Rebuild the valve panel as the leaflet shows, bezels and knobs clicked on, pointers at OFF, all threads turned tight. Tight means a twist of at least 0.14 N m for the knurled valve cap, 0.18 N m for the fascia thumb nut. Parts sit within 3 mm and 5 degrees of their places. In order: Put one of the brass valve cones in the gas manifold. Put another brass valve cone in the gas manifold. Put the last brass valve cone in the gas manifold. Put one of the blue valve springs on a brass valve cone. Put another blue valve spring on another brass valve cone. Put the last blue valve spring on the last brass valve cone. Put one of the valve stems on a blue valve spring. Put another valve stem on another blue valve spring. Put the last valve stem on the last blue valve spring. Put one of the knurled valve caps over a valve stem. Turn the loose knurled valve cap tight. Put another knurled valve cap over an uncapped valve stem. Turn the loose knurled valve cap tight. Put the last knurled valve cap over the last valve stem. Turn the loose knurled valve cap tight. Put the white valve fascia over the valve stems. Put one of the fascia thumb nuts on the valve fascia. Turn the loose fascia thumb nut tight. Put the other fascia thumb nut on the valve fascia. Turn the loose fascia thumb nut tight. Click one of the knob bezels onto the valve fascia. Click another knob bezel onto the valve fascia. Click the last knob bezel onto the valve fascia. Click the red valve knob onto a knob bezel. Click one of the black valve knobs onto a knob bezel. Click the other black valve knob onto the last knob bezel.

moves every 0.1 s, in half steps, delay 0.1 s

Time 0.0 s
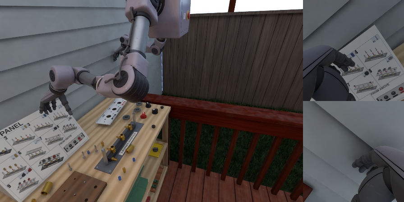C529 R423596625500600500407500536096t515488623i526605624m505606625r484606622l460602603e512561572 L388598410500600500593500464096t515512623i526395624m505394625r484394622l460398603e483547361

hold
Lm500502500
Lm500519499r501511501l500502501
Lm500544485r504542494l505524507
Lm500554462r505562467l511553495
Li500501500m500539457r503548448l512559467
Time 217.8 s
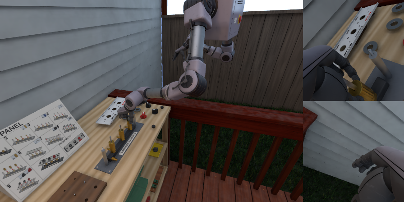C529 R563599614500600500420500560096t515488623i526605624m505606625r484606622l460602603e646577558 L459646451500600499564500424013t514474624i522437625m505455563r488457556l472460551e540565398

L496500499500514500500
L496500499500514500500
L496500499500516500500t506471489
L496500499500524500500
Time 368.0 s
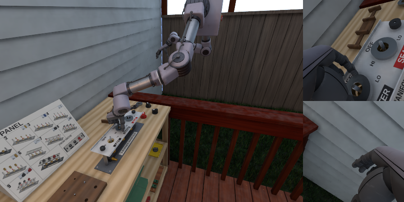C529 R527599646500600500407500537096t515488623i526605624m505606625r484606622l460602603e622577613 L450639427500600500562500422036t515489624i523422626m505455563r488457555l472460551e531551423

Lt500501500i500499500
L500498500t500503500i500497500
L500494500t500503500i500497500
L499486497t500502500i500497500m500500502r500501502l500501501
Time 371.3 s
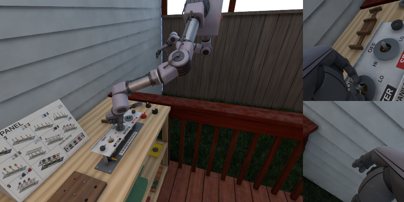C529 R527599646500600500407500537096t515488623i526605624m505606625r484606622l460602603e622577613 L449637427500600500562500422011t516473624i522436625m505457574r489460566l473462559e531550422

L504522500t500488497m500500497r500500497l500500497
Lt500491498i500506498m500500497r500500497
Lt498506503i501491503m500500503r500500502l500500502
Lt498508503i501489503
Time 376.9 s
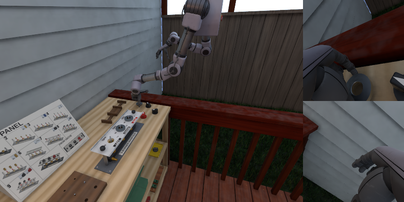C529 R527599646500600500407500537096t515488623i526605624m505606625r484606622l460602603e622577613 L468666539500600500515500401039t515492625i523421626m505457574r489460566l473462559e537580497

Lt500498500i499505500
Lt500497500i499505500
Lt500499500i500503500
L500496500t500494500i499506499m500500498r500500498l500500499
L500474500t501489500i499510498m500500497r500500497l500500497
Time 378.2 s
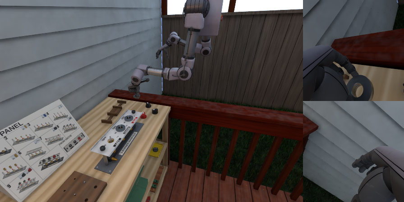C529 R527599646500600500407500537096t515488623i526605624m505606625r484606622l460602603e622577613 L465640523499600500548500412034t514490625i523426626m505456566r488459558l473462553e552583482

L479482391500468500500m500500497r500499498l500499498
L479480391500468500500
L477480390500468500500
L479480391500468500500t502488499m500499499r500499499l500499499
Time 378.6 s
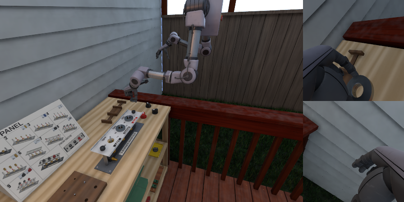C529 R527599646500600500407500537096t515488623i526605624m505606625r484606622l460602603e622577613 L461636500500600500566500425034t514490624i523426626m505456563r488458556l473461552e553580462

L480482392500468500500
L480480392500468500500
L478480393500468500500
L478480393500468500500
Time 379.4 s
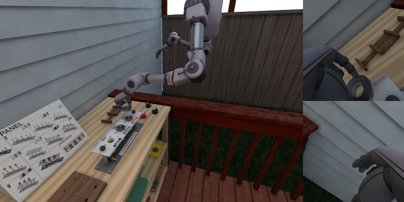C529 R527599646500600500407500537096t515488623i526605624m505606625r484606622l460602603e622577613 L452628456500600500593500462034t515490624i523426626m505455563r488457555l472460551e551559426

L480482394500468500500
L480480394500468500500
L480480392499468502500
L479480396499468502500
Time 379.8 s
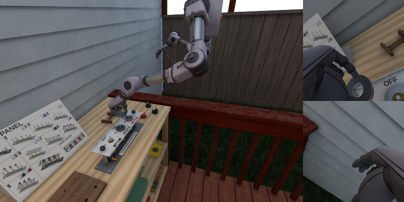C529 R527599646500600500407500537096t515488623i526605624m505606625r484606622l460602603e622577613 L448624434500600500599500484034t515490624i523426626m505455563r488457555l472460551e547547415

L480480394500468500500
L480480394498468499500
L479484396498468499500
L481506401500462500500
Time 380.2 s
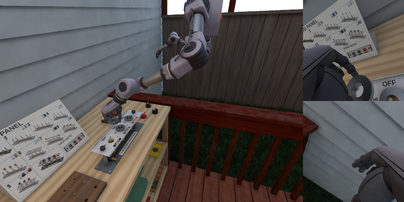C529 R527599646500600500407500537096t515488623i526605624m505606625r484606622l460602603e622577613 L444620412500600500600500507035t515490624i523426626m505455563r488457555l472460551e542538410

L483530412499460502500
L490552446499466502500
L496556479498476499500
L499540497498486499500
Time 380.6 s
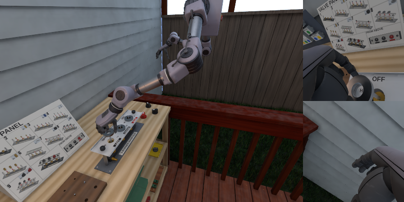C529 R527599646500600500407500537096t515488623i526605624m505606625r484606622l460602603e622577613 L441628400500600501595500530035t515490624i523426626m505455563r488457555l472460551e540548418

hold
hold
hold
hold
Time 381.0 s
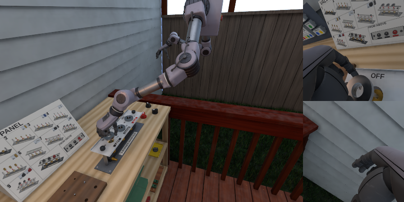C529 R527599646500600500407500537096t515488623i526605624m505606625r484606622l460602603e622577613 L441630400500600500595500533035t515490624i523426626m505455563r488457555l472460551e539551420

hold
hold
L501502503
hold
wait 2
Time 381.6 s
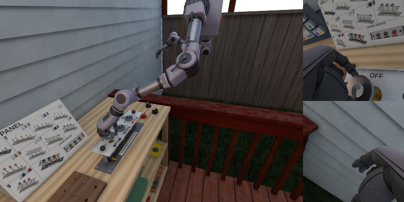C529 R527599646500600500407500537096t515488623i526605624m505606625r484606622l460602603e622577613 L441630400500600500595500532035t515490624i523426626m505455563r488457555l472460551e540551420

L498504510
L497510518
L497518516
L499524508
L499524502
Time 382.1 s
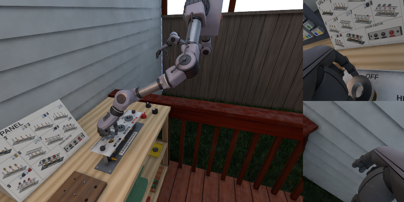C529 R527599646500600500407500537096t515488623i526605624m505606625r484606622l460602603e622577613 L441633403500600500595500532035t515490624i523426626m505455563r488457555l472460551e539554423

L499524502
L500518500
L500514500
L500510500
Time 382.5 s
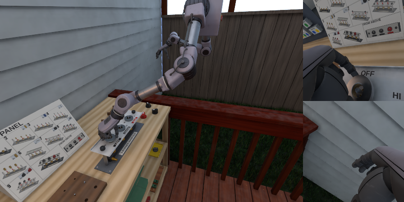C529 R527599646500600500407500537096t515488623i526605624m505606625r484606622l460602603e622577613 L441637403500600500595500532035t515490624i523426626m505455563r488457555l472460551e538557426

L501508498
L500506500
hold
hold
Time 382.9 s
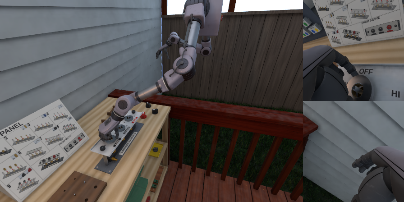C529 R527599646500600500407500537096t515488623i526605624m505606625r484606622l460602603e622577613 L441639403500600500595500532035t515490624i523426626m505455563r488457555l472460551e537558428

hold
L500498500t501491500i499509498
Lt501497500i500503500
Lt500501500i500499500
hold
Lt500501500i500499500
L500498500
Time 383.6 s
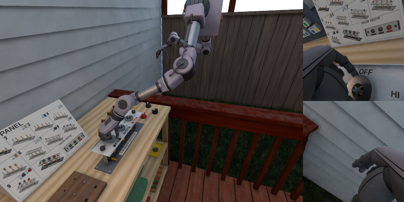C529 R527599646500600500407500537096t515488623i526605624m505606625r484606622l460602603e622577613 L441639403500600500595500532037t515492624i523424626m505455563r488457555l472460551e537558428

L500496500t500503500i500497500
L501494498t500504500i500496500
L503488497t500503500i500496500m500500502r500501502l500501501
L507482499t500499500i500495500m500501506r500501505l500501504
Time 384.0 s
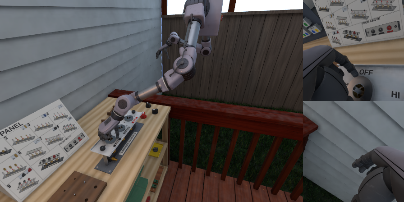C529 R527599646500600500407500537096t515488623i526605624m505606625r484606622l460602603e622577613 L441638403500600500595500532042t515495624i523421626m505455563r488457555l472460551e538557426

L507486499t500497500r500503506l500501505
Lt500496500m500500506r500502506l500501505
Lt500497500m500500506r500501505l500501504
Lt500497500r500500504l500501503
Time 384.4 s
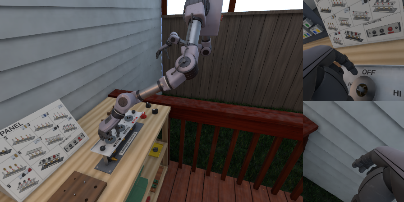C529 R527599646500600500407500537096t515488623i526605624m505606625r484606622l460602603e622577613 L442636403500600500595500533041t515493624i524417626m505456569r489460562l473462556e539556424

L500500500t501500500i500501500m500500503l500500502
Lt500497500i499504500
L500498500t500494500i499507500l500500501
Lt500491500i499510500
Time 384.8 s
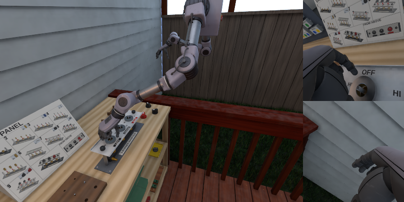C529 R527599646500600500407500537096t515488623i526605624m505606625r484606622l460602603e622577613 L442636403500600500595500532037t515490624i524420626m505456574r489460566l473462559e540556424

Lt500490500i499510499
Lt500491500
Lt500491500i500506500
Lt500497500
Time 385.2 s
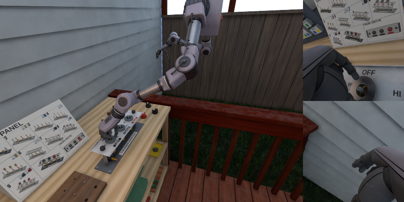C529 R527599646500600500407500537096t515488623i526605624m505606625r484606622l460602603e622577613 L442635403500600500595500532020t515478624i522431625m505456574r489460566l473462560e540555424

Lt500497500i500504500
hold
Lt500493498i499507498m500500498r500500499l500500499
Lt500498500i500501500m500501500r500500501l500500499
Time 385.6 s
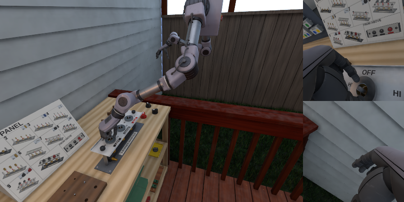C529 R527599646500600500407500537096t515488623i526605624m505606625r484606622l460602603e622577613 L442635403500600500595500532012t515473624i522437625m505456574r489460566l473462559e540555424

Lt500498500i500502500m500501500r500500501
Lt501495499i500504499m500500499r500500498l500500499
Lt500501500i500498500m500499500r500500499l500500501
L500504500t500502501r500500501
L500508500m500500501r500500501
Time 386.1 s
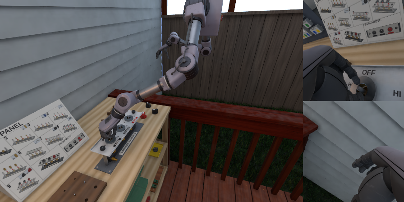C529 R527599646500600500407500537096t515488623i526605624m505606625r484606622l460602603e622577613 L442635403500600500595500532006t516469623i522439624m505457573r489460565l473462559e540555424

L499510502
L500510500
L502510501
L504514502
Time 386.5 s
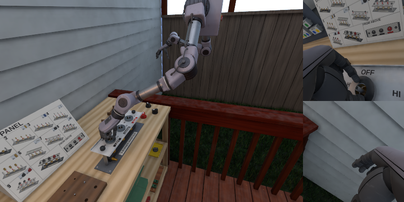C529 R527599646500600500407500537096t515488623i526605624m505606625r484606622l460602603e622577613 L441637403500600500595500532012t515473625i522436625m505457574r489460566l473462560e539556425

L504516502t500498499
L504518500i500498501
L506522500
L506524500t500496499
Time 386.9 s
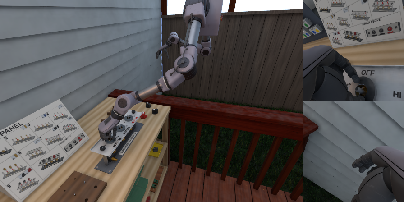C529 R527599646500600500407500537096t515488623i526605624m505606625r484606622l460602603e622577613 L441637403500600500595500532013t515475624i522437625m505457574r489460566l473462560e538557426

Lt500494499i500501500
Lt501490499i500504499m500500498r500500498l500500498
Lt501485497i499508497m500500497r500500497
Lm500500497r500500497l500500497
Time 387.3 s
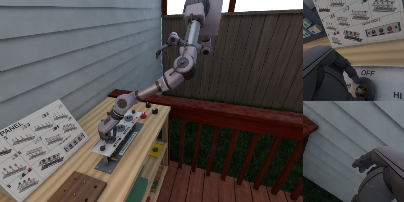C529 R527599646500600500407500537096t515488623i526605624m505606625r484606622l460602603e622577613 L441637403500600500595500532014t515477624i522438625m505457574r489460565l473462559e538557426

L508520501i500504499m500500497r500500498
L506510500t500491499i500497501m500500499l500500499
L504494500t501500500i501488503m500500502r500500502l500500502
L502472501498500504500t500507501i502483503m500500504r500500504l500500503
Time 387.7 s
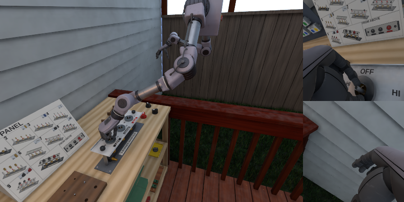C529 R527599646500600500407500537096t515488623i526605624m505606625r484606622l460602603e622577613 L442637403501600501595499532007t515472624i521445623m505456570r489460562l473462556e538556426

L502452505498502504500t500509501
L515460537499504502500m500500502
L531480571500506500500
L542498596500506500500
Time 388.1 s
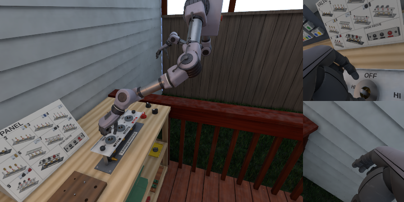C529 R527599646500600500407500537096t515488623i526605624m505606625r484606622l460602603e622577613 L443630405499600500595501531021t515479624i523428626m505457574r489460566l473462559e542551419

L542502600500508500500
L542504600502508501500
L541504600503506499500
L541504600503506499500
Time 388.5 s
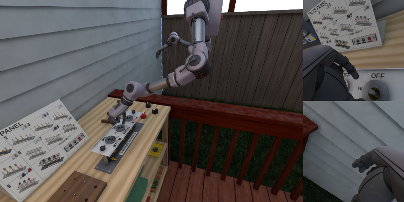C529 R527599646500600500407500537096t515488623i526605624m505606625r484606622l460602603e622577613 L452630428499600500597501526022t515480624i523428626m505457574r489460566l473462559e554555421

L541504600501508498500
L541504598500508500500
L541504600500506500500
L542504600500506500500
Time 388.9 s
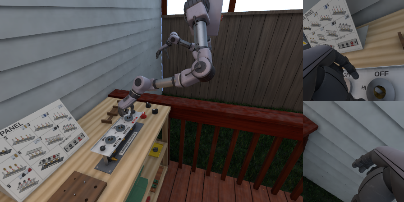C529 R527599646500600500407500537096t515488623i526605624m505606625r484606622l460602603e622577613 L461630448499600499598501521022t515480624i523428626m505457574r489460566l473462559e563565431

L541504600501508498500
L542504600503508499500
L540504597502508501500
L541504600500506500500
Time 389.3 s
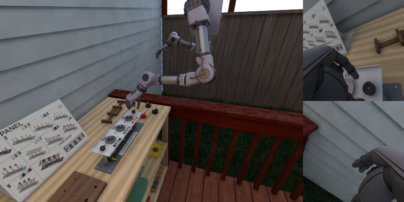C529 R527599646500600500407500537096t515488623i526605624m505606625r484606622l460602603e622577613 L469631468499600500599501517022t515480624i523428626m505457574r489460566l473462559e573575450

L541508600501506498500
L538528590501508498500
L533550577500510500500
L522576551500508500500
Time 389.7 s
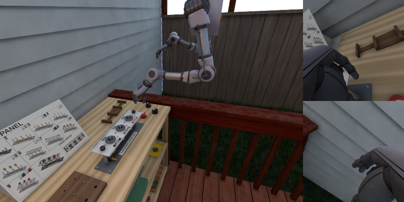C529 R527599646500600500407500537096t515488623i526605624m505606625r484606622l460602603e622577613 L477635487500600500599500512022t515480624i523428626m505457574r489460566l473462559e581580473

L511592526502508501500
L502584505
L501566498500504500500
L500536500
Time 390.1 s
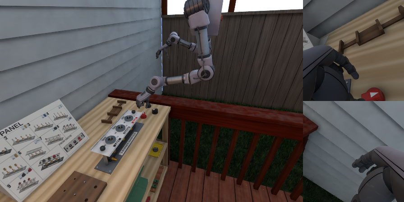C529 R527599646500600500407500537096t515488623i526605624m505606625r484606622l460602603e622577613 L480650493500600500600500507022t515480624i523428626m505457574r489460566l473462559e581580477

hold
hold
L501500498
hold
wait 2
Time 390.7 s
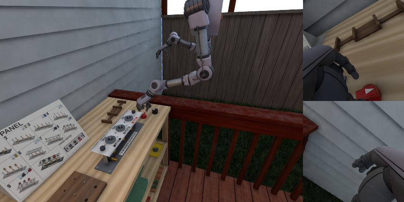C529 R527599646500600500407500537096t515488623i526605624m505606625r484606622l460602603e622577613 L480654493500600500600500506022t515480624i523428626m505457574r489460566l473462559e579581477

L499500497
hold
hold
hold
L501516503500498500500t500497500i500502500
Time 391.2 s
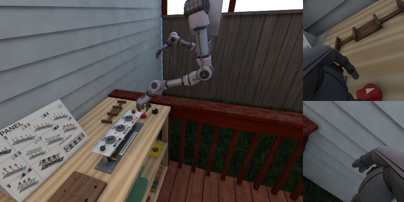C529 R527599646500600500407500537096t515488623i526605624m505606625r484606622l460602603e622577613 L480654492500600500600500506022t515480624i523428626m505457574r489460566l473462559e579581476

L501532503500494500500t500494500i500505500
L501538503
L500534500t500495500i500505500
L499530497t500496500i500505500
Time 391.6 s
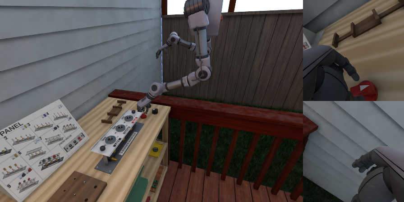C529 R527599646500600500407500537096t515488623i526605624m505606625r484606622l460602603e622577613 L480661493500600500600500509014t515474624i522433626m505457574r489460566l473462559e577581478

L501528498t500496500i500505500
L500518500t500496500i500505500
Lt500496500i500505500
Lt500495500i500506500
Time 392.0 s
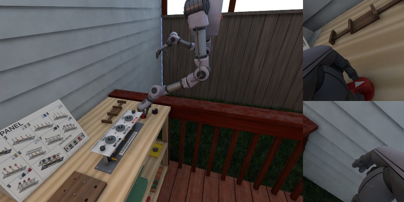C529 R527599646500600500407500537096t515488623i526605624m505606625r484606622l460602603e622577613 L479664492500600500600500509009t515471625i522438626m505457574r489460566l473462559e575582478

Lt500493499i500501499
Lt500497499i500503499
L504500500t501490497i499511496m500500499r500500499l500500499
L502478501t502483494i498519493m500500497r500500497l500500497
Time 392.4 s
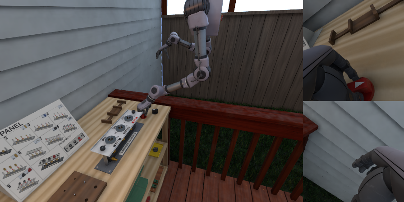C529 R527599646500600500407500537096t515488623i526605624m505606625r484606622l460602603e622577613 L480665492500600500600500509005t515468624i522440626m505457574r489460566l473462559e575582478

L500452500500496500500t503478492i498523490
L498422499500478500500m500500497r500500497l500500498
L501404498500458500500m500500497r500500497l500500498
L497396492500444500500m500500497r500500497l500500498
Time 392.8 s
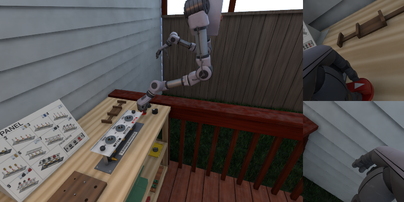C529 R527599646500600500407500537096t515488623i526605624m505606625r484606622l460602603e622577613 L480650492500600500597500524003t512467624i521442625m505456570r489460562l473462556e580581480

L494404478500438500500t506479493m500500497r500500497l500500498
L486418451500436500500
L481440427500436500500m500500497r500499497l500499498
L473458409498440499500
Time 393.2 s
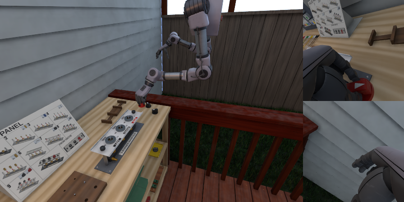C529 R527599646500600500407500537096t515488623i526605624m505606625r484606622l460602603e622577613 L478635486499600501582500558003t513467624i521442625m505456567r489460559l473462554e579581482

L471470399498442499500m500500497r500499498l500499498
L469478398498444499500
L470478396498442499500t506479492m500499498r500499499l500499499
L469478398498444499500
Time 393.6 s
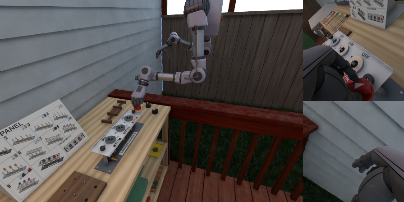C529 R527599646500600500407500537096t515488623i526605624m505606625r484606622l460602603e622577613 L473630466499600500552500585003t513467624i521442625m505456564r488459557l473461552e568582469

L472480401498446499500
L480498424498452499500
L486514451500460500500
L494516478500476500500
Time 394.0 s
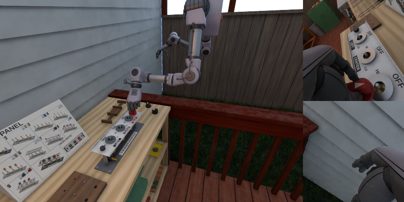C529 R527599646500600500407500537096t515488623i526605624m505606625r484606622l460602603e622577613 L467628447499600500515500599004t513467624i521441625m505455563r488458556l472460551e552578455

hold
L501500498498498499500t507479493r500499500l500499499
hold
L497500501
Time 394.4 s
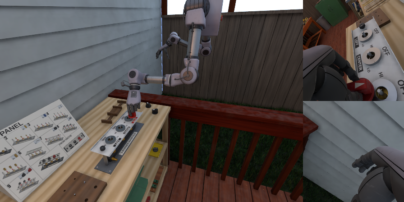C529 R527599646500600500407500537096t515488623i526605624m505606625r484606622l460602603e622577613 L467629446500600500511500599004t514468624i521441625m505455563r488457556l472460551e551578456

L488500508500492500500
L476502516500484500500
L468502519500480500500
L471502518500482500500
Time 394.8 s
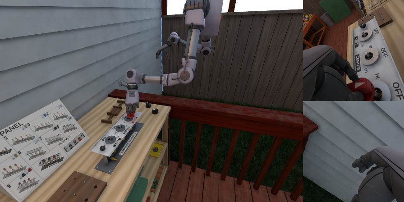C529 R527599646500600500407500537096t515488623i526605624m505606625r484606622l460602603e622577613 L464629448500600500504500600004t515468624i521442625m505455563r488457556l472459550e548579459

L483502510500488500500
L494504504500494500500
L500506500
L500508500
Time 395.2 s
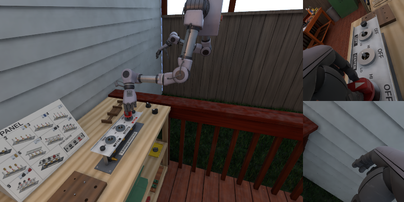C529 R527599646500600500407500537096t515488623i526605624m505606625r484606622l460602603e622577613 L461630450500600500496500600004t515468624i521442625m505455563r488457556l472459550e542579464

L500510500
L500512500
L500514500
L500514500
